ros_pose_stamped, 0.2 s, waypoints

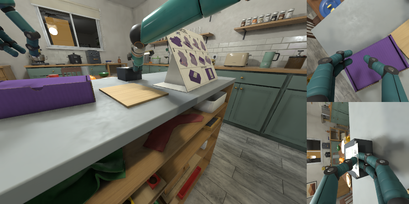R 822 -22 212, 87 9 -48, -44 -28 -85, 0, tips 0 -9 145, 12 6 146, -12 3 145. L 564 279 276, 40 6 -92, -15 -98 -12, 26, tips 0 22 145, 12 -21 147, -12 -21 147. Base. Camera 194 -16 251, 91 -16 -38, -17 -98 0
right_pose: {position: {x: 0.8218, y: -0.0216, z: 0.2120}, orientation: {x: -0.704, y: 0.497, z: -0.383, w: 0.333}}
right_gripper: {position: 0.0000}
right_thumb: {thumb_x: 0.0000, thumb_y: -0.0095, thumb_z: 0.1450}
right_index: {index_x: 0.0115, index_y: 0.0056, index_z: 0.1465}
right_middle: {middle_x: -0.0115, middle_y: 0.0029, middle_z: 0.1454}
left_pose: {position: {x: 0.5635, y: 0.2787, z: 0.2757}, orientation: {x: -0.975, y: 0.085, z: -0.200, w: 0.046}}
left_gripper: {position: 0.0260}
left_thumb: {thumb_x: 0.0000, thumb_y: 0.0223, thumb_z: 0.1454}
left_index: {index_x: 0.0115, index_y: -0.0210, index_z: 0.1467}
left_middle: {middle_x: -0.0115, middle_y: -0.0205, middle_z: 0.1468}
base: {forward: 0.0000, left: 0.0000, turn_left: 0.000}

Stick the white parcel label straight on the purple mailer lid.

right_pose: {position: {x: 0.8183, y: -0.0241, z: 0.2230}, orientation: {x: -0.704, y: 0.497, z: -0.382, w: 0.333}}
right_thumb: {thumb_x: 0.0000, thumb_y: 0.0003, thumb_z: 0.1409}
right_index: {index_x: 0.0115, index_y: -0.0031, index_z: 0.1435}
right_middle: {middle_x: -0.0115, middle_y: -0.0018, middle_z: 0.1426}
left_pose: {position: {x: 0.5635, y: 0.2786, z: 0.2758}, orientation: {x: -0.975, y: 0.085, z: -0.200, w: 0.046}}
left_gripper: {position: 0.0265}
left_index: {index_x: 0.0115, index_y: -0.0215, index_z: 0.1471}
left_middle: {middle_x: -0.0115, middle_y: -0.0208, middle_z: 0.1469}
base: {forward: -0.0001, left: 0.0001, turn_left: 0.000}
